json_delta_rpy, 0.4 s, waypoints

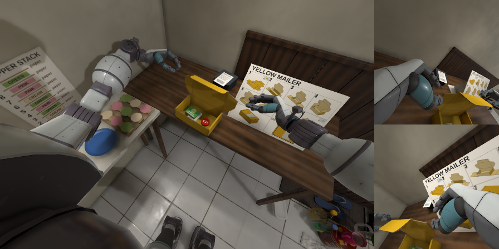R 648 -103 992, 21 89 -41, 96 -26 -8, 20, tips 21 39 152, 29 78 154, 6 80 154. L 757 325 1000, -26 -88 -40, -97 25 8, 25, tips 21 -35 153, 30 -81 155, 6 -81 154. Base. Camera 112 23 1521, 51 18 -84, 34 -94 0

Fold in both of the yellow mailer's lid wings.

{"right": {"position": {"x": 7.1, "y": 72.5, "z": -28.8}, "rotation": {"roll": 0.4, "pitch": 2.0, "yaw": -2.9}, "grip": 0.21, "thumb": {"thumb_x": -0.6, "thumb_y": -3.8, "thumb_z": 1.3}, "index": {"index_x": 0.0, "index_y": 2.9, "index_z": 1.0}, "middle": {"middle_x": 0.0, "middle_y": 0.7, "middle_z": 1.0}}, "left": {"position": {"x": -13.2, "y": -72.5, "z": -33.2}, "rotation": {"roll": 0.4, "pitch": 1.8, "yaw": -3.0}, "thumb": {"thumb_x": 0.1, "thumb_y": 0.4, "thumb_z": 0.1}, "index": {"index_x": 0.0, "index_y": 0.0, "index_z": 0.2}, "middle": {"middle_x": 0.0, "middle_y": 0.5, "middle_z": 0.4}}, "base": {"forward": -0.1, "left": 0.0, "turn_left": 0.0}}
